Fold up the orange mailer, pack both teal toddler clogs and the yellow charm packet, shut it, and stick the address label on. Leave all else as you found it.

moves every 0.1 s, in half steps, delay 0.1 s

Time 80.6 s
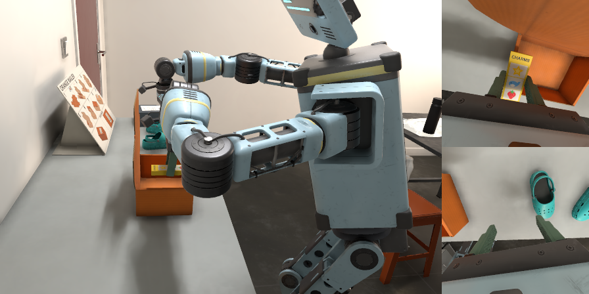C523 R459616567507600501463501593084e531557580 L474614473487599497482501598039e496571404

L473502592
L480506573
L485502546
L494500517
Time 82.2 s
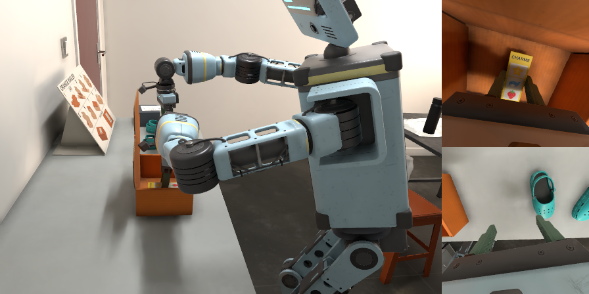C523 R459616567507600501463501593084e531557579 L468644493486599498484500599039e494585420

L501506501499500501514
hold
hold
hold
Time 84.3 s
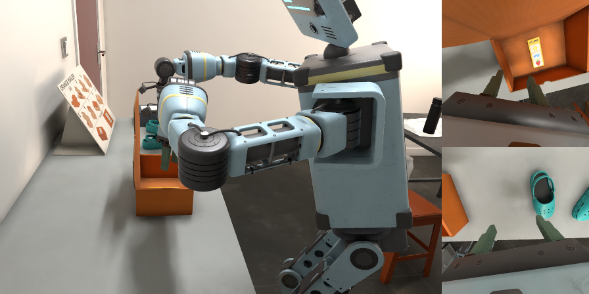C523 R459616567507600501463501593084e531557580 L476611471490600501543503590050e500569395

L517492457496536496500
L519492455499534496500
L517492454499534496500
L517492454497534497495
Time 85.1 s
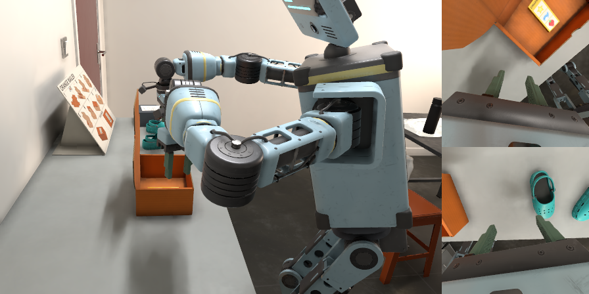C523 R459616567507600501463501593084e531557579 L483607451496600502584503555045e513564378

L516484455497536497500
L515480457497536497500
L513480458497534497500
L513478458497534494500
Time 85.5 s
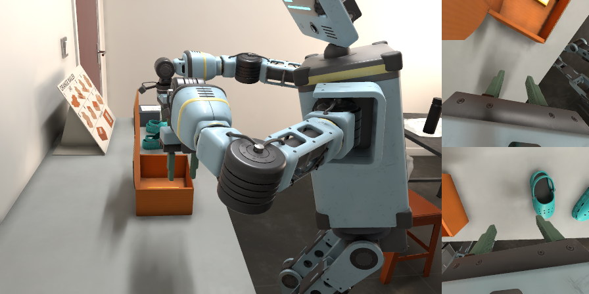C523 R459616567507600501463501593084e531557579 L487604441498600501595502530045e521562372

L508482471497526497500
L503492489
L501500499500502500500
hold
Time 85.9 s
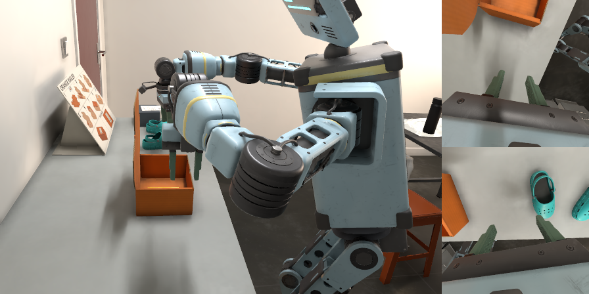C523 R459616567507600501463501593084e531557579 L488601436500600500599501516045e523561370

hold
hold
R501500501 L499500501 B500499502
R503500503500502500500 L496500501500502500500 B500499503
R504500507 L496500504 B500498504
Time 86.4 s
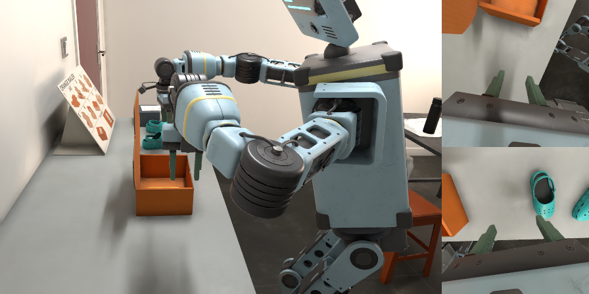C523 R459616567507600501463501593084e531557580 L488601436500600500599500516045e524561370

R505500509500502500500 L494500505500502500500 B501498506
R508500509500504500500 L493500507500502500500 B501497508
R508500509 L490500507500504500500 B501496509
R508500512500504500500 L490500507500504500500 B501496510
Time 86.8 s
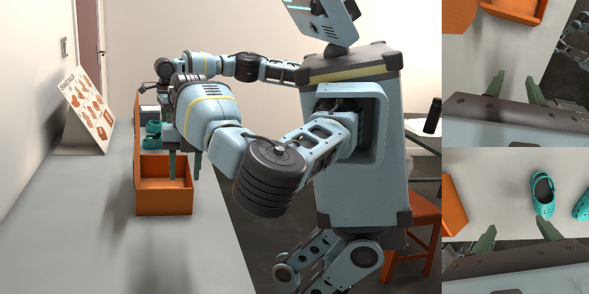C523 R459616567507600502463501593084e530556584 L488601436500600500599500516045e525562371

R511500515500504500500 L491500508500504500500 B501495511
R512502513500506500500 L488500508500506500500 B501495513
R512500516500506500500 L485500511500506500500 B501494514
R513500518500506500500 L487500512500506500500 B501494515
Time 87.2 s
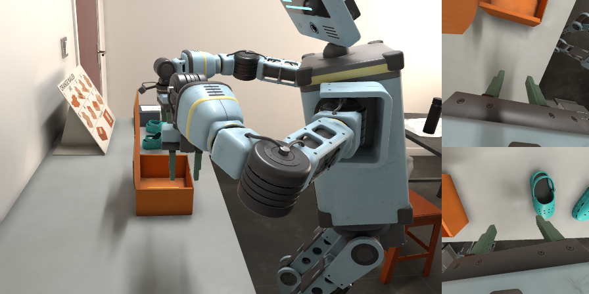C523 R459616567506600502463501593084e529556589 L488601436500600500599500516045e527562372

R515500519499506499500 L487500512500506500500 B501493516
R516500520499506499500 L484500512500506500500 B501493517
R516500520500508500500 L482500513500508500500 B501493518
R516500520500508500500 L481500515500508500500e481496515 B502492519
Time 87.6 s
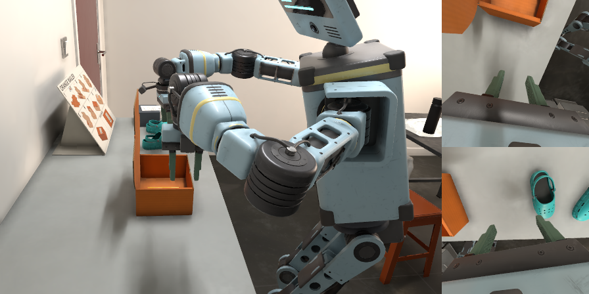C523 R459616567507600501463501593084e527555595 L488601436500600500599500515045e531563374

R517500522500508500500 L481500515500508500500 B502492520
R519500523500508500500 L481500518500508500500 B502491521
R520502525500508500500 L482500516500508500500 B502491522
R520500525500508500500 L480500516500508500500 B502491522
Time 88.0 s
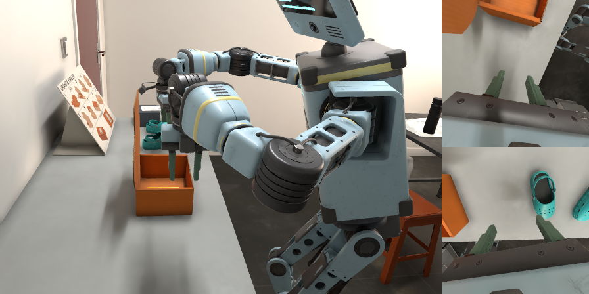C523 R459616567507600501463501593084e524555601 L488601436500600500599500516045e534563377

R520500525500510500500 L480500516500510500500 B501491522
R520500525500510500500e514490533 L480500516500510500500 B501490523
R522500526500510500500 L479500519500510500500 B502490524
R522500526500510500500 L478500517500510500500 B502490524
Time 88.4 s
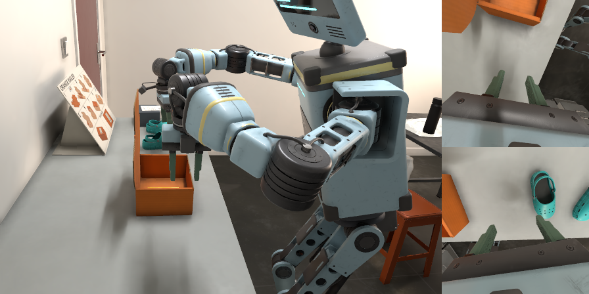C523 R459616566506600502463501593084e520553607 L488601436500600500599500515045e538564380

R520500528499508499500 L477500516500508500500 B502491524
R522500526499508499500 L478500517500508500500 B502490524
R523500525500510500500 L478500517499510501500 B502490524
R522500526500510500500 L479500519499510501500 B502490524
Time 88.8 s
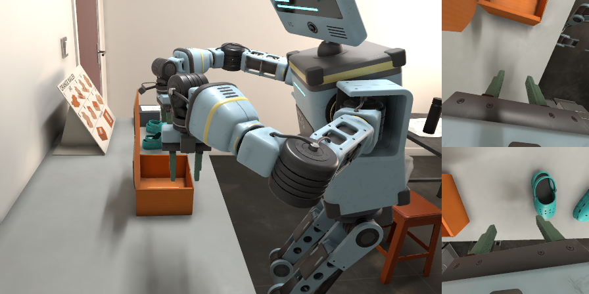C523 R459616566506600501463501593084e516553613 L488601436500600500599500516045e542564384

R520500528501510499500 L479500519500510500500 B502490524
R522500526501510499500 L477500516500510500500 B502490523
R522500526500510500500 L478502517500508500500 B502491523
R520500525500508500500 L480500516500508500500 B502491523
